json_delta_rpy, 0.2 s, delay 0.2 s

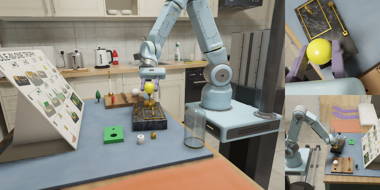R 478 101 116, 36 62 -70, 86 -50 0, 41. Base. Camera 669 757 279, -26 -93 -27, -96 28 -4

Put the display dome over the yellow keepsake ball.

{"arm": {"grip": 0.71}}
